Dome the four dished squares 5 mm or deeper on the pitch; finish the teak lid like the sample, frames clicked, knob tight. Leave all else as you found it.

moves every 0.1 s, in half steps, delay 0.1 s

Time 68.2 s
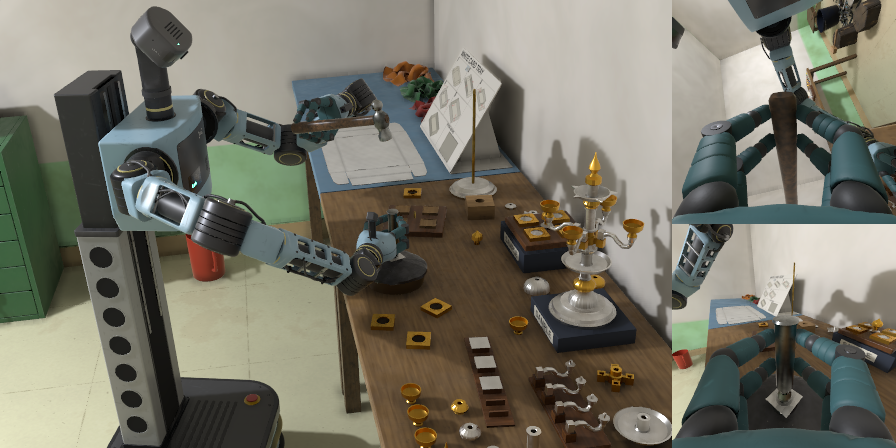C526 R521703652539500592592498461015t519486631i519517630m481516630r481486630e440661579 L476646688444502417535591479019t519517630i519482630m481485630r481520630e460694770

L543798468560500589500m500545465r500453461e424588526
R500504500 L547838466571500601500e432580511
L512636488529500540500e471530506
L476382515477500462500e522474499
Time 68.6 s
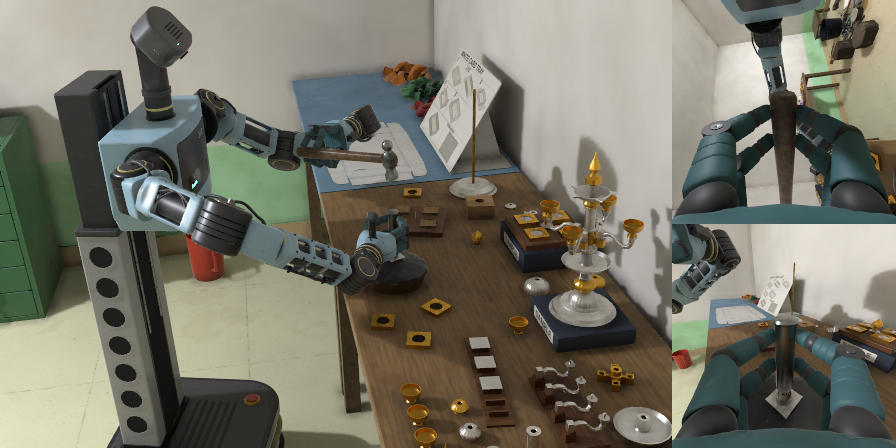C526 R521703653539500592592498461015t519486631i519517630m481516630r481485630e440661579 L480676685443501418504600498019t519517630i519482630m481484630r481518630e453702772

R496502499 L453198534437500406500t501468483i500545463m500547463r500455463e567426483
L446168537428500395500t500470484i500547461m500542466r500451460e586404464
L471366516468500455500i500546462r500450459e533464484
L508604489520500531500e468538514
